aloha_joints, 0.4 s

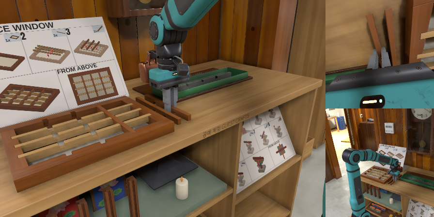R joints -15 -2 124 0 58 -6, 560 130 15, 0 0 -100, -35 94 0, 11. Camera -112 325 307, 89 -23 -39, -26 -96 -4
[-0.254, -0.031, 2.167, 0.002, 1.006, -0.108, 0.10]

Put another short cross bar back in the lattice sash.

[-0.266, -0.062, 2.123, 0.002, 1.081, -0.095, 0.00]
